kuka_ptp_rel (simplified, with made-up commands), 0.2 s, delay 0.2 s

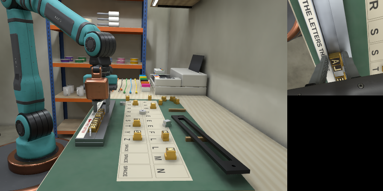R joints 22 -9 126 0 63 53, 489 -177 46, 0 0 -100, 97 26 0, 32. Camera 777 -855 263, -19 96 -22, 98 20 3

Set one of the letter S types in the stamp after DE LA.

PTP_REL {A1 0.29, A2 4.33, A3 -4.92, A4 0.02, A5 0.51, A6 -15.33}
